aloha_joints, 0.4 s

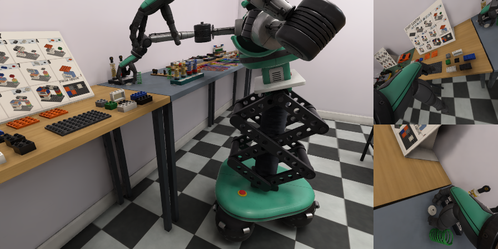R joints 102 -2 -93 47 71 -53 33, 701 100 820, 0 0 -100, 92 39 0, 38, tips 15 20 124, 24 74 125, 7 74 125, -10 40 66, -21 39 59. L joints 120 114 -68 130 92 -89 27, 362 432 1021, -1 -1 -100, -98 -19 1, 96, tips 15 12 123, 21 -106 124, 4 -106 125, -13 -107 122, -28 -104 102. Torso joints 148. Base. Camera 90 1010 1042, 28 -87 -41, -95 -30 -3
[2.091, 1.985, -1.186, 2.270, 1.609, -1.553, 0.475, 1.00, 0.015, 0.012, 0.123, 0.021, -0.106, 0.124, 0.004, -0.106, 0.125, -0.013, -0.107, 0.122, -0.028, -0.104, 0.102, 1.783, -0.037, -1.628, 0.813, 1.245, -0.933, 0.572, 0.40, 0.015, 0.020, 0.124, 0.024, 0.074, 0.125, 0.007, 0.074, 0.125, -0.010, 0.040, 0.066, -0.021, 0.039, 0.059, 0.148, 0.000, 0.000, 0.000]

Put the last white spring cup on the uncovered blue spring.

[2.091, 1.983, -1.185, 2.268, 1.609, -1.554, 0.475, 1.00, 0.015, 0.012, 0.123, 0.021, -0.106, 0.124, 0.004, -0.106, 0.125, -0.013, -0.107, 0.122, -0.028, -0.104, 0.102, 1.764, -0.043, -1.620, 0.800, 1.227, -0.926, 0.568, 0.27, 0.015, 0.026, 0.124, 0.024, 0.067, 0.125, 0.007, 0.065, 0.125, -0.010, 0.040, 0.066, -0.021, 0.039, 0.059, 0.147, 0.000, 0.000, 0.000]
